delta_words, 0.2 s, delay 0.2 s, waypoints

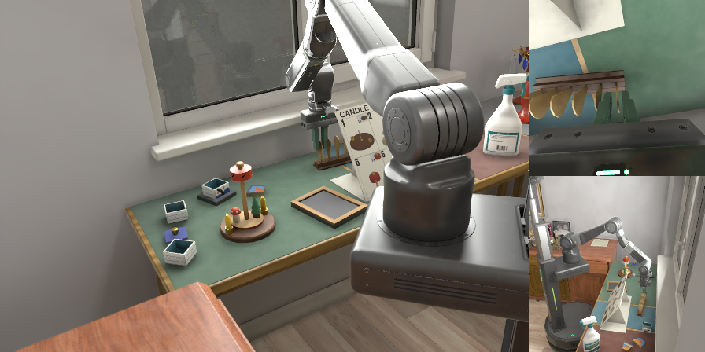R 124 568 1376, -2 100 6, -94 0 -35, 16. Base. Camera 645, -4 43 90, 100 9 0

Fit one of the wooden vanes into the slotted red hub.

R right 1 tipaway 0 close 16 B500500500
